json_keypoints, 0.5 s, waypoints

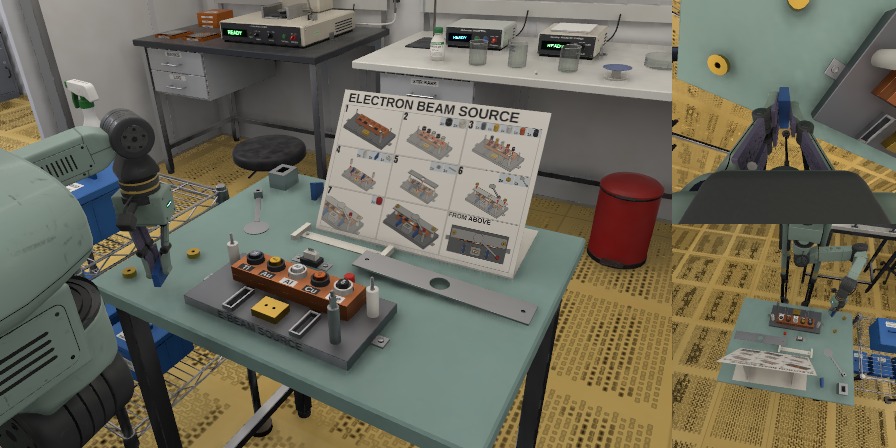R 562 259 61, 0 0 -100, 46 -89 0, 12. Base. Camera 40 -482 595, 72 49 -49, 54 -84 -5
{"arm": {"points": [561.9, 258.8, 181.3, 555.1, 272.6, 61.3, 569.5, 244.6, 61.4]}, "base": [0.0, 0.0, 0.000]}

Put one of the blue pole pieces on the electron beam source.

{"arm": {"points": [582.1, 144.7, 203.3, 580.8, 155.0, 83.4, 583.3, 135.1, 83.3]}, "base": [0.0, -0.2, 0.000]}
